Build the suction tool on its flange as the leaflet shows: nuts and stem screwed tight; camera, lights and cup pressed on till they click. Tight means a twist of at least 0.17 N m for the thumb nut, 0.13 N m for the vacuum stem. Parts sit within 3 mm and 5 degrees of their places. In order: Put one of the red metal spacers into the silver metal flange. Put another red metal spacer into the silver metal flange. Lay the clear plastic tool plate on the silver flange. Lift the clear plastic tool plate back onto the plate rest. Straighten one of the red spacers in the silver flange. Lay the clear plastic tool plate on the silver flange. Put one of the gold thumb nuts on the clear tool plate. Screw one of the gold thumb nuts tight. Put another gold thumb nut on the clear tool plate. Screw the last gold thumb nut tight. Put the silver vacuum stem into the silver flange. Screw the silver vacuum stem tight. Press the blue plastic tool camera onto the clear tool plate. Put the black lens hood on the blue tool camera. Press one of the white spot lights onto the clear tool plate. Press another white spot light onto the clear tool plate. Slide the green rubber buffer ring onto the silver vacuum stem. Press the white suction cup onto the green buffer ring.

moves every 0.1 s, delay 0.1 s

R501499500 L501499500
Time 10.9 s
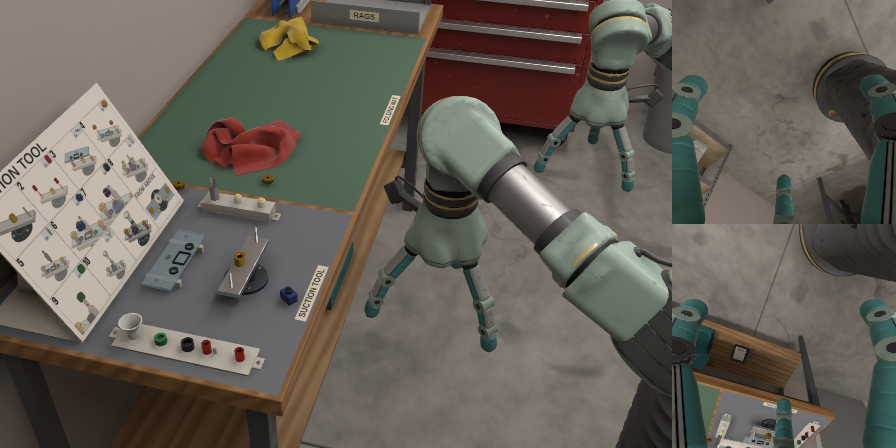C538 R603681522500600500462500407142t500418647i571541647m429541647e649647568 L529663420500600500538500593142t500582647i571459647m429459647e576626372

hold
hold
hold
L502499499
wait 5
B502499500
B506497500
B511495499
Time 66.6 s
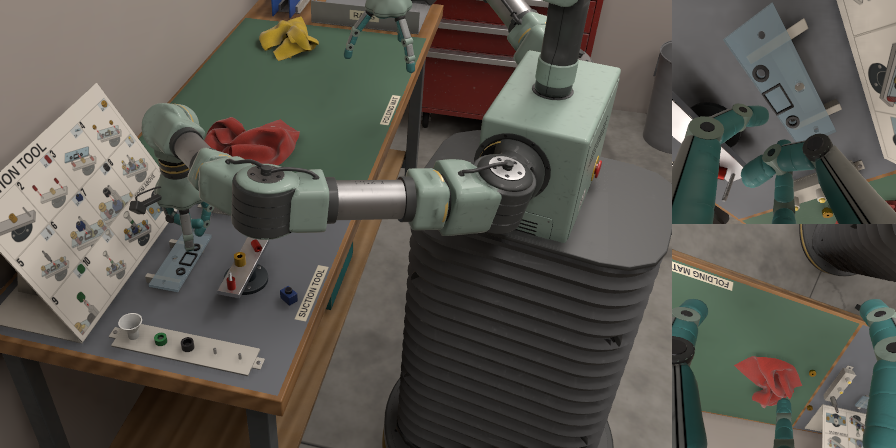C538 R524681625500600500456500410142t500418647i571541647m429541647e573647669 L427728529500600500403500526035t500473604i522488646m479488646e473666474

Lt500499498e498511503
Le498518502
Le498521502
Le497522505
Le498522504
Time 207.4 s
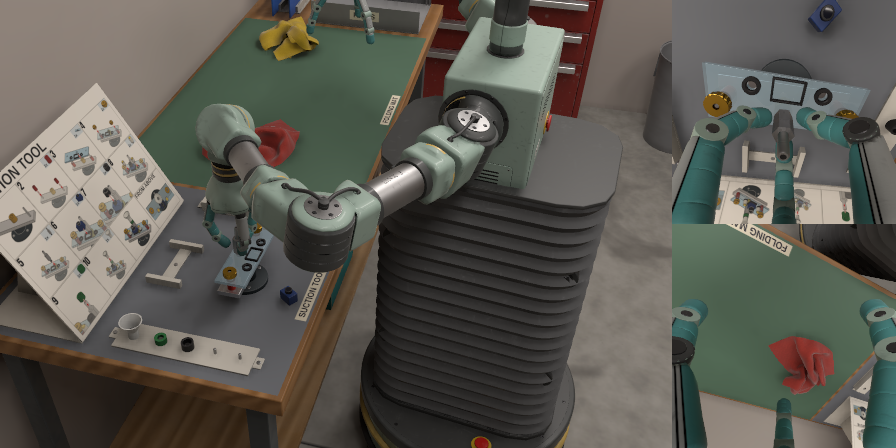C538 R503681658500600500464500407142t500418647i571541647m429541647e548647705 L452722518500600500540500408027t500522647i519489647m481490647e492669461

L501498501500504500500
L501498501500509500500t500494500m504502500
L502498500500516500500t500494500i495503500m505502500
L502499500500533501500m504502500e499495502
L501499500500551501500t500498499i498501499m501501499
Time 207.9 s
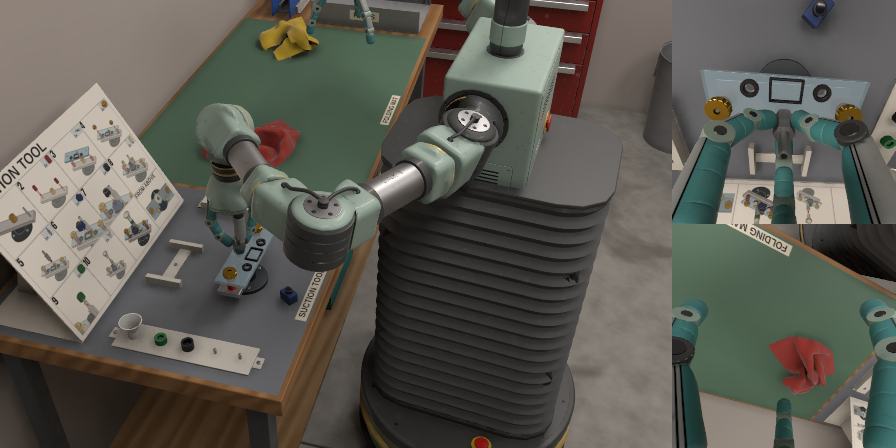C538 R503681658500600500464500407142t500418647i571541647m429541647e547647705 L453722518500600500523500403015t500515648i513492648m486492647e492669461

L501499500500565500500t500495497i493505496m506503497
L501499500500570500500t500492496i491507494m509505495
L501498501500572500500t500491495i489508493m511505494
L501498501500572500500t500491495i488509492m512506493
L501498501500572500500t500490495i487509492m513507493e499492502
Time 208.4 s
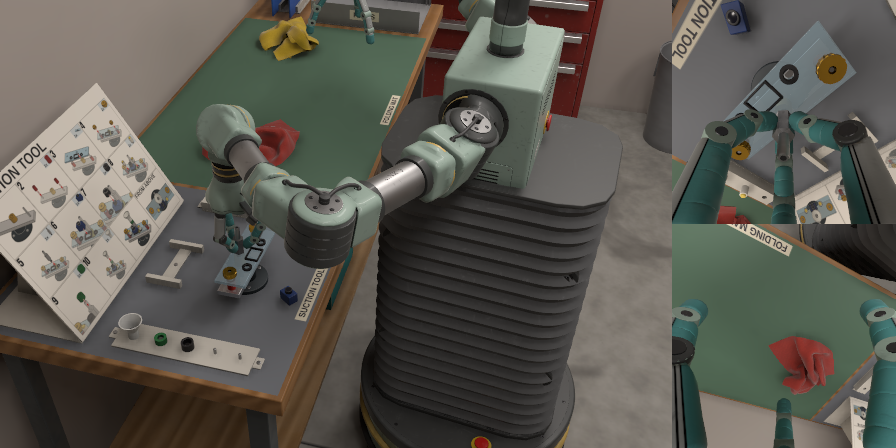C538 R503681658500600500464500407142t500418647i571541647m429541647e547647705 L453722518500600500432500426013t500514646i512492646m487493646e493667461

L501498500500572500500
L501498500500572500500m512506493
L501498500500572500500
L501498500500572500500
L501498500500572500500
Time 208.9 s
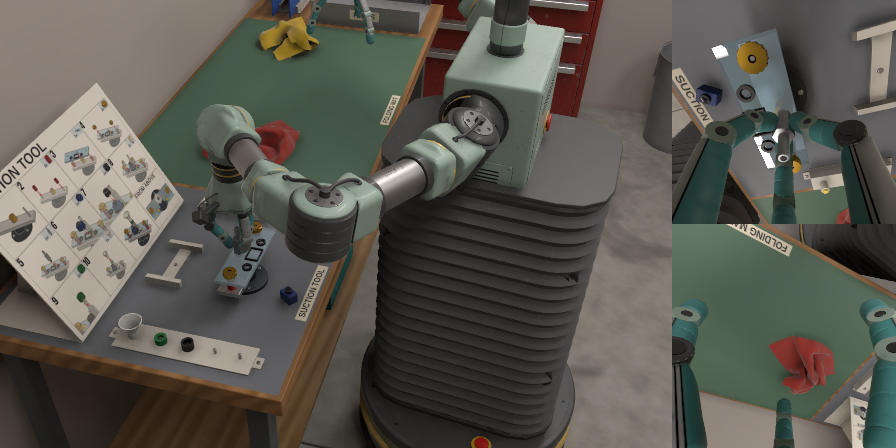C538 R503681658500600500464500407142t500418647i571541647m429541647e548647705 L452722518500600500402500521013t500514646i512492646m487493646e493665461

L501498500501572500500
L501498500501572500500e500494501
L501498500501572500500
L501498500500572501500
L501498500500572501500
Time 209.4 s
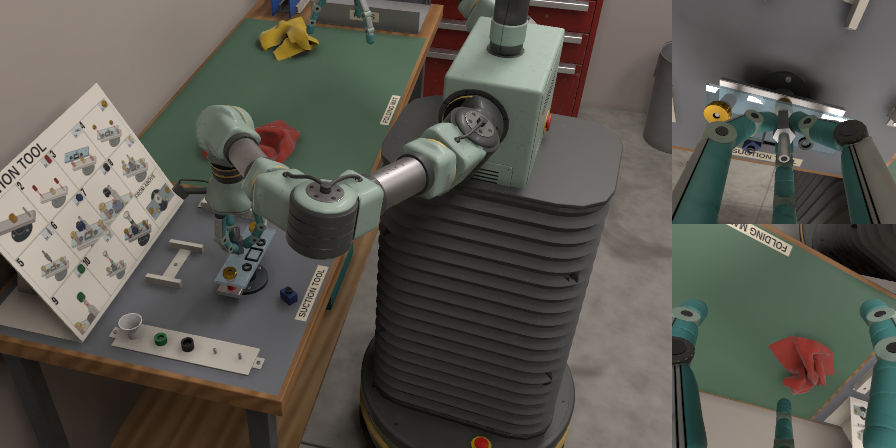C538 R503681658500600500464500407142t500418647i571541647m429541647e548647705 L452722518501600500459500591013t500514646i512492646m487493646e493663461

L501498500500572501500
L501498500500572500500i489510492m513505493e498491504
L501498500500572500500
L501497500500572500500
L501498500500572500500
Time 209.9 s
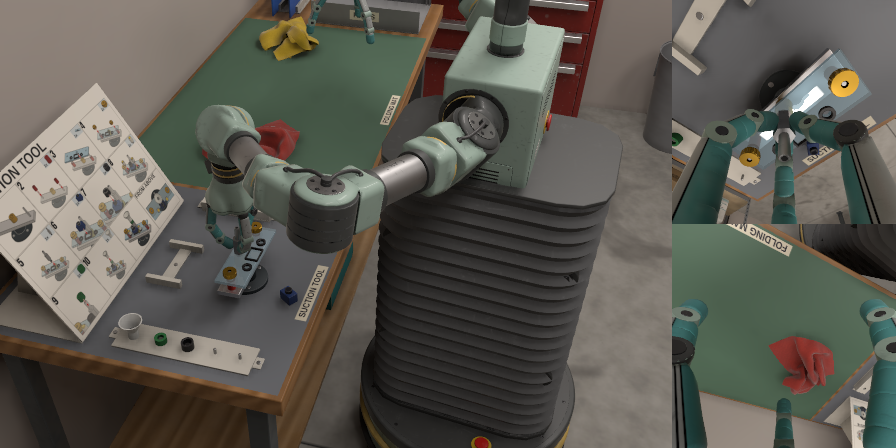C538 R503681658500600500464500407142t500418647i571541647m429541647e547647705 L453722518500600500567500575013t500514646i512493646m488493646e494661461

L501498500500572500500
L501498500500568500500
L501497500500552500500
L501498501500534500500
L501498501500519500500
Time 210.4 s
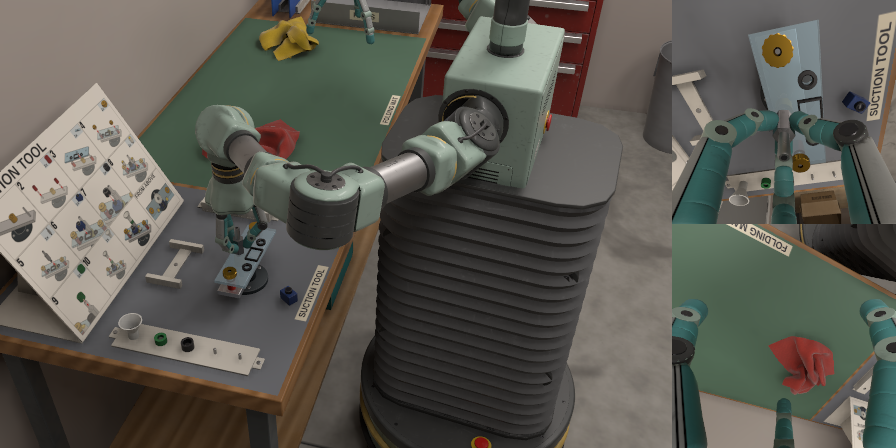C538 R503681658500600500464500407142t500418647i571541647m429541647e547647705 L453722518501600500600499498013t500514646i513493646m488493646e494660461

L501497501500513501500t500493496i491506495m507503496
L501497500500512501500
L501497500500512501500
L501498500500512500500m508503497
L501498500500511500500
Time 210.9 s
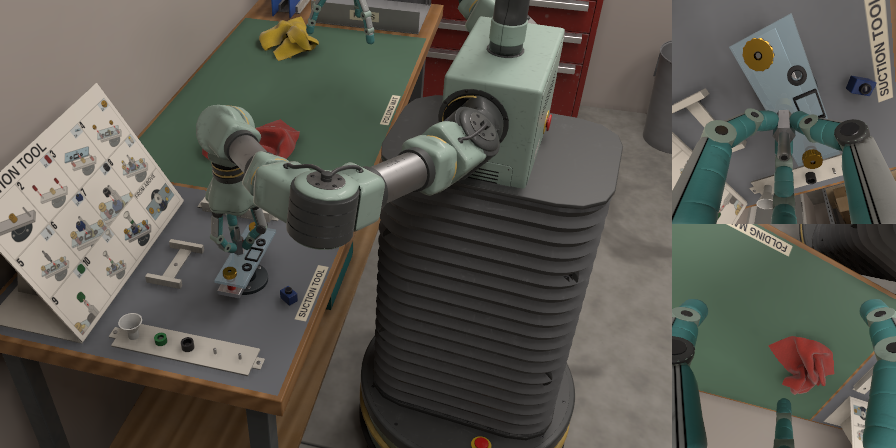C538 R503681658500600500464500407142t500418647i571541647m429541647e547647705 L452722518500600500598500481013t500515646i513493646m488493645e494659461

L501497500500511500500
L501497501500511500500e498495503
L501498503500513500500e498480508
L501498502500512500500e501462512
L501497501500509500500e503460512
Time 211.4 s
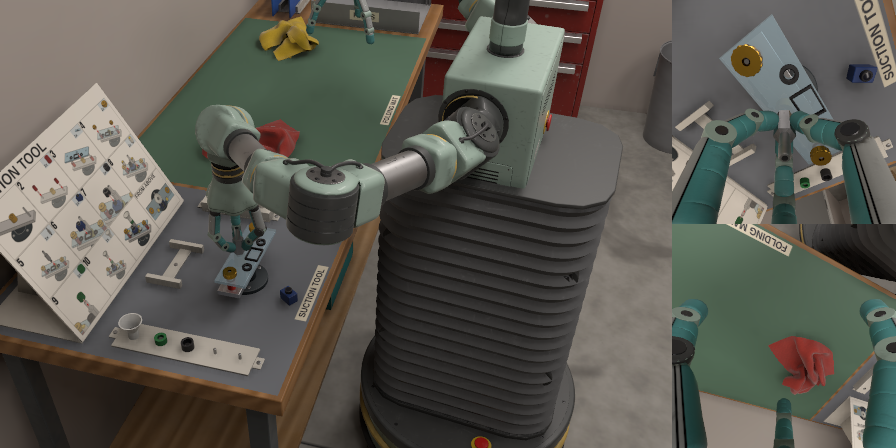C538 R503681658500600500464500407142t500418647i571541647m429541647e547647705 L452722518501600500593500464013t500515646i512493646m487493646e494658462

L501497500t500490496i491507495m510504495
Li490507494
Lt500491496i492506495m508503496
Lt500490496i490507494m510504495
Lt500489495i489508493m511505494
L501498500500499501500t500493497i492505496m507503497
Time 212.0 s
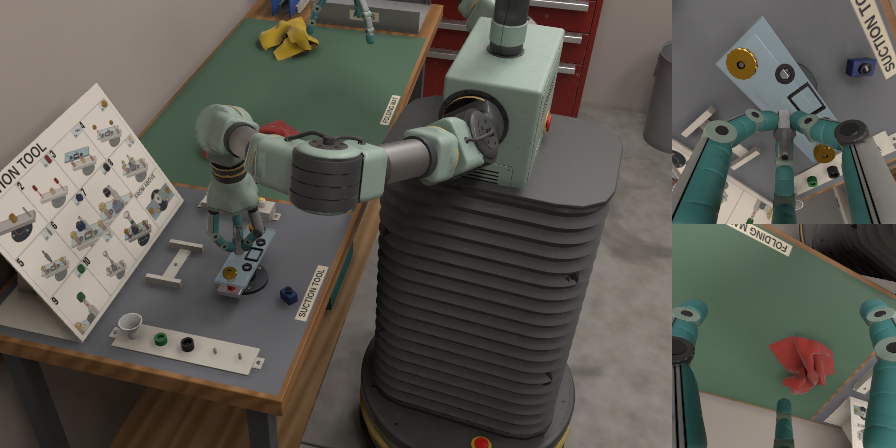C538 R503681658500600500464500407142t500418647i571541647m429541647e548647705 L452722518501600500591499459013t500515647i512493646m487493646e495648464

L501498500500496501500t500498499i498501499m502501499
L501498500500487500500t500501500i501499500m499499500e497508499
L501498501500465500500t500503500i502499500m498499500e495523495
L501498500500444500500t500503500i503498500m497498500e493534494
L502499500500429500500t500505500i505497500m495498500e494535494
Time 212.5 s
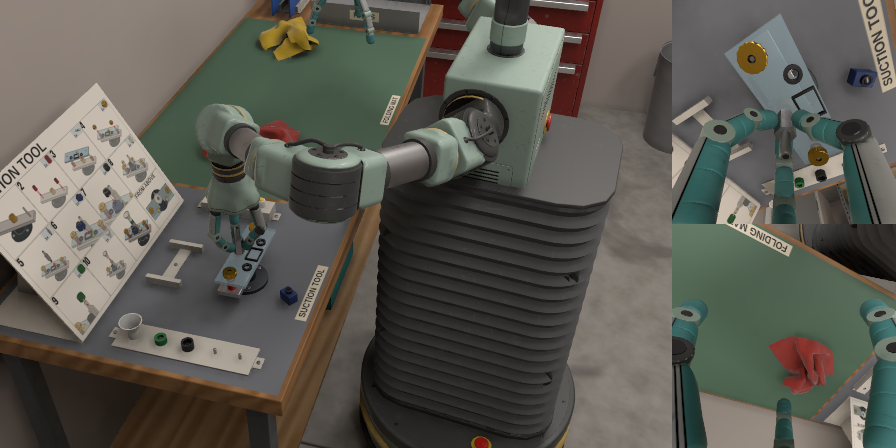C538 R503681658500600500464500407142t500418647i571541647m429541647e547647705 L452722519500600500598500481018t500518647i514492646m486492646e495651463

L502499499500425500500t500504499m495497500
L502499500500423500500i503498500m497498500
L502498500500423500500t500501500
L501498500500423500500
L501498500500423500500
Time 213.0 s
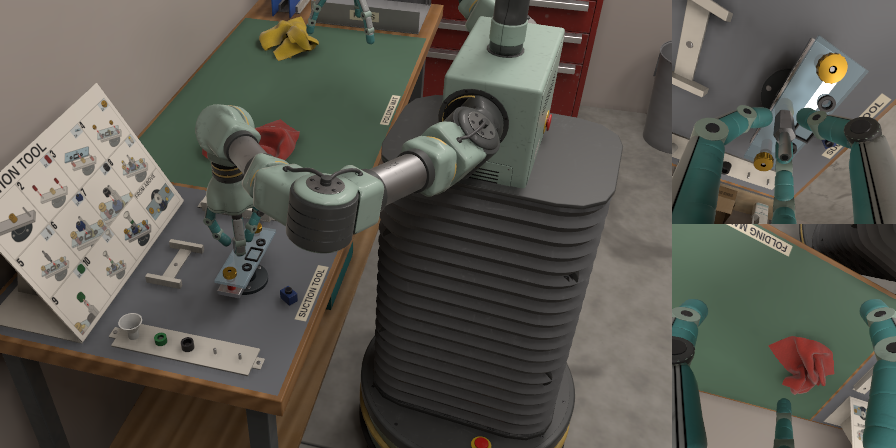C538 R503681658500600500464500407142t500418647i571541647m429541647e547647705 L453722518500600500554500584028t500522647i519490647m481489646e494662461

L501499500500423500500
L501499500500423500500e498501502
L502499500500423500500
L501498501500424500500
L502498501500424500500
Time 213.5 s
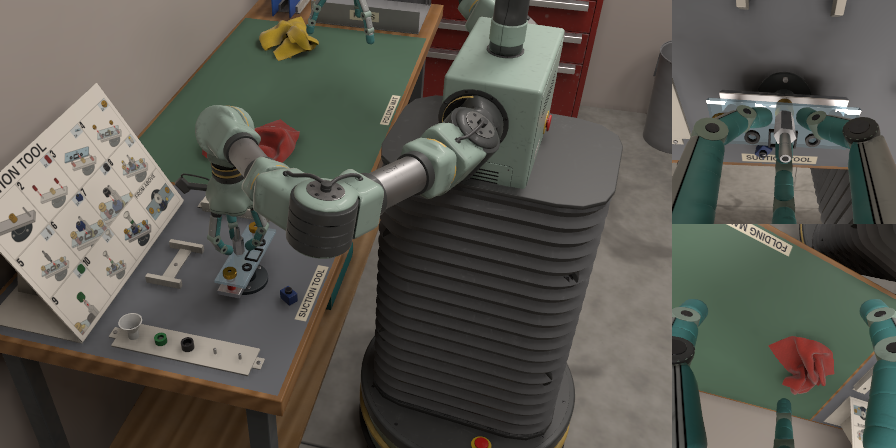C538 R503681658500600500464500407142t500418647i571541647m429541647e548647705 L452722518500600501448500586028t500522647i519490647m481489646e494663460

L501498501500423500500
L501498500499423500500
L501499500500423500500
L502499500500423500500
L502499500500423500500e498503501
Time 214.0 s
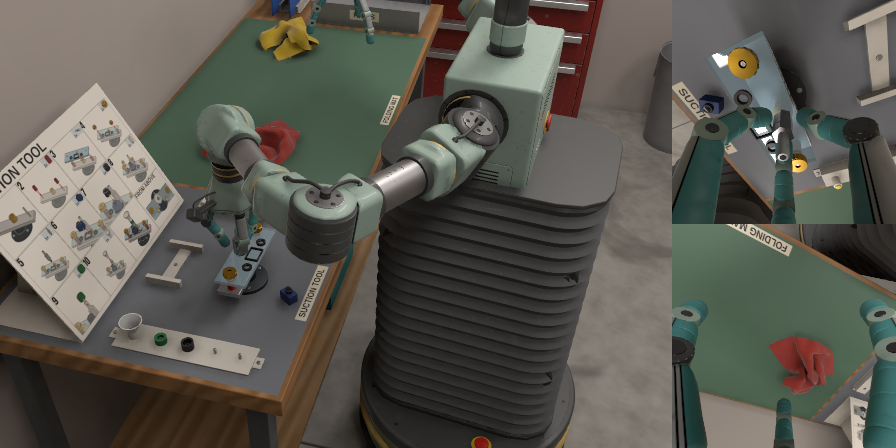C538 R503681658500600500464500407142t500418647i571541647m429541647e548647705 L452722518500600500400500503028t500522647i519490647m481489646e493665460

L502498501500423500500
L501498501500423500500
L501499501500423500500
L501499500500423500500
L501498500500423500500e497501503
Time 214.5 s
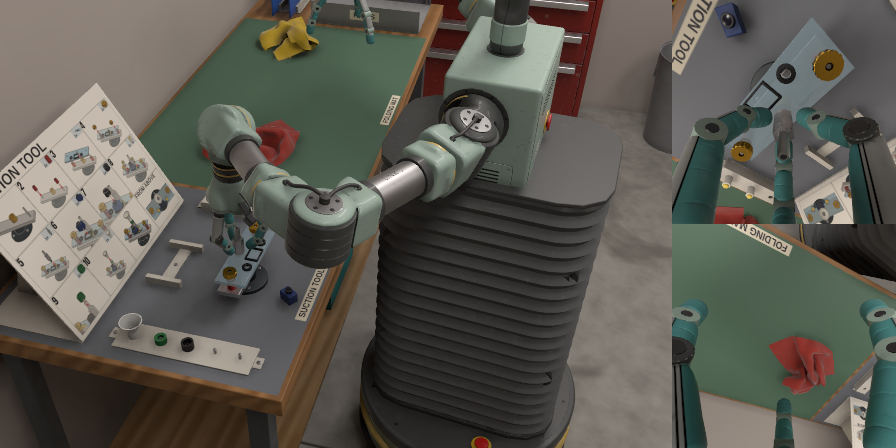C538 R503681658500600500464500407142t500418647i571541647m429541647e547647705 L452722518500600500464500407028t500522647i519490647m481489646e493668460

L501498500500431500500
L501498501500453500500
hold
hold
hold
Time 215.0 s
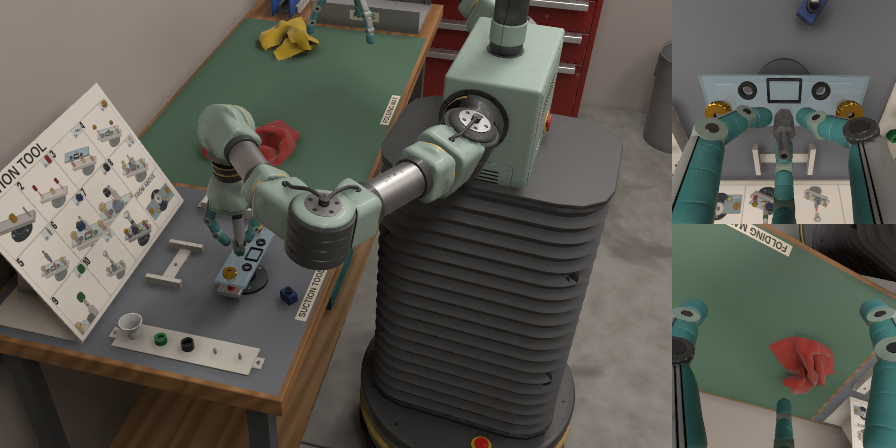C538 R503681658500600500464500407142t500418647i571541647m429541647e548647705 L452722518500600500526500403028t500522647i519490647m481489646e493668461

hold
L501499500500501500500t500494500i496502500m504503500
L501499500500504500500m508505500
L501499500500508500500t500494500i496502500m506503500
L502498500500516500500t500494500i495502500m504502500
L502498500500535500500i496502500m503502500
